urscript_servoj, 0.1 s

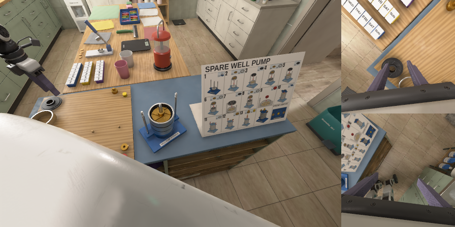R joints 148 70 -115 100 -65 115 -119, 360 -399 1201, 0 0 -100, -48 -88 0, 128. L joints 95 82 -111 47 102 -79 -37, 336 734 907, 0 -1 -100, -2 -100 1, 58. Torso joints 399. Base. Head 23 54. Camera 137 28 1358, 54 23 -81, 39 -92 0
servoj([2.5777, 1.2164, -2.0110, 1.7518, -1.1388, 2.0144, -2.0856]) # right
rq_move(0) # right
servoj([1.6573, 1.4373, -1.9422, 0.8264, 1.7815, -1.3745, -0.6522]) # left
rq_move(140) # left
set_torso([0.399])
set_base([0.000, 0.000, 0.0000])
set_head([0.3983, 0.9497])

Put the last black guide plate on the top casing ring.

servoj([2.5770, 1.2159, -2.0115, 1.7510, -1.1395, 2.0142, -2.0864]) # right
servoj([1.6018, 1.4244, -1.9418, 0.7090, 1.8355, -1.3564, -0.7621]) # left
set_base([0.000, 0.000, 0.0002])
set_head([0.3971, 0.9484])
